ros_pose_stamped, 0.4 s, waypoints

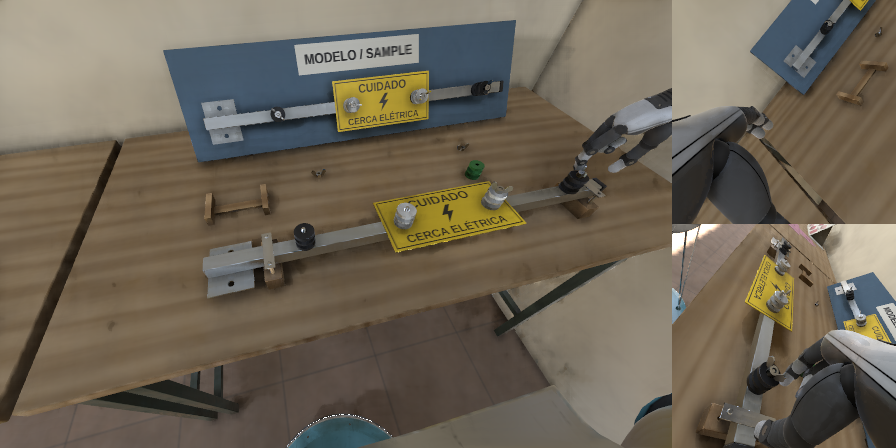R 435 -578 102, 0 0 -100, 34 94 0, 28, tips 15 19 125, 15 80 125, 7 44 74. L 432 341 211, -1 0 -100, -97 26 1, 96, tips 15 33 110, 21 -126 110, 4 -126 112. Base. Head -14 51. Camera 177 -18 412, 61 -15 -78, -24 -97 0
right_pose: {position: {x: 0.4352, y: -0.5778, z: 0.1017}, orientation: {x: 0.172, y: 0.985, z: 0.001, w: 0.000}}
right_gripper: {position: 0.0282}
right_thumb: {thumb_x: 0.0151, thumb_y: 0.0185, thumb_z: 0.1246}
right_index: {index_x: 0.0155, index_y: 0.0797, index_z: 0.1255}
right_middle: {middle_x: 0.0066, middle_y: 0.0437, middle_z: 0.0740}
left_pose: {position: {x: 0.4324, y: 0.3409, z: 0.2113}, orientation: {x: 0.608, y: -0.794, z: -0.002, w: 0.002}}
left_gripper: {position: 0.0960}
left_thumb: {thumb_x: 0.0152, thumb_y: 0.0327, thumb_z: 0.1101}
left_index: {index_x: 0.0212, index_y: -0.1260, index_z: 0.1105}
left_middle: {middle_x: 0.0042, middle_y: -0.1263, middle_z: 0.1118}
base: {forward: 0.0000, left: 0.0000, turn_left: 0.000}
head: {pan: -0.247, tilt: 0.895}

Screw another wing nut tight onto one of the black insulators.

right_pose: {position: {x: 0.4171, y: -0.5847, z: 0.1027}, orientation: {x: 0.079, y: 0.997, z: -0.004, w: 0.002}}
right_gripper: {position: 0.0249}
right_thumb: {thumb_x: 0.0152, thumb_y: 0.0185, thumb_z: 0.1246}
right_index: {index_x: 0.0150, index_y: 0.0724, index_z: 0.1245}
right_middle: {middle_x: 0.0066, middle_y: 0.0437, middle_z: 0.0742}
left_pose: {position: {x: 0.4316, y: 0.3405, z: 0.2119}, orientation: {x: 0.608, y: -0.794, z: -0.002, w: 0.002}}
left_thumb: {thumb_x: 0.0150, thumb_y: 0.0329, thumb_z: 0.1099}
left_index: {index_x: 0.0214, index_y: -0.1261, index_z: 0.1101}
left_middle: {middle_x: 0.0040, middle_y: -0.1265, middle_z: 0.1117}
base: {forward: -0.0001, left: 0.0001, turn_left: 0.000}
head: {pan: -0.245, tilt: 0.895}
